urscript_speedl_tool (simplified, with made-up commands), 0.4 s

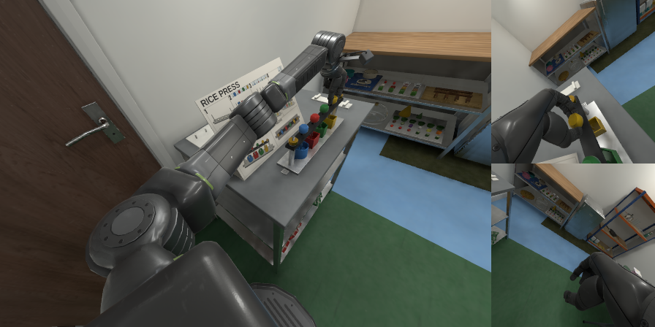R 544 146 -113, 0 100 0, 76 0 65, 12, tips 14 28 125, 15 66 126, 6 43 74, -10 41 66, -22 39 60. L 301 332 621, 3 100 -1, -68 1 -74, 20, tips 15 -29 124, 24 -65 125, 6 -64 125, -10 -43 56, -22 -42 51. Base. Head 50 41. Camera 467, -9 72 68, 99 12 0

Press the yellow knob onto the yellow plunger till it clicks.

right: speedl(in_tool([0.000, 0.000, 0.000, 0.00, 0.00, 0.00]), a=5)
right: rq_move(224)
right: set_thumb([0.000, 0.000, 0.000])
right: set_index([0.000, 0.000, 0.000])
right: set_middle([0.000, 0.000, 0.000])
right: set_ring([0.000, 0.000, 0.000])
right: set_little([0.000, 0.000, 0.000])
left: speedl(in_tool([0.000, -0.001, 0.011, 0.00, 0.00, 0.00]), a=5)
left: rq_move(243)
left: set_thumb([0.004, -0.030, -0.019])
left: set_index([-0.002, 0.014, -0.007])
left: set_middle([-0.002, 0.014, -0.010])
left: set_ring([0.000, 0.000, 0.000])
left: set_little([0.000, 0.000, 0.000])
set_base([0.000, 0.000, 0.000])
set_head([0.00, 0.00])
